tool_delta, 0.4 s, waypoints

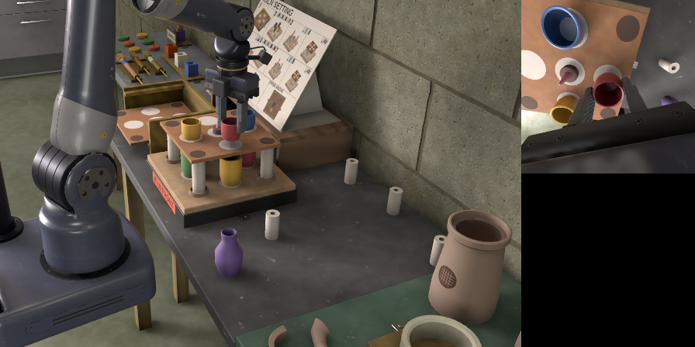R -46 566 1222, 0 100 0, 80 0 -60, 43. Base. Camera 760, 1 49 87, 100 -3 0

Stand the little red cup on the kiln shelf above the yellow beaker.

R500500517500500500494 B500500500
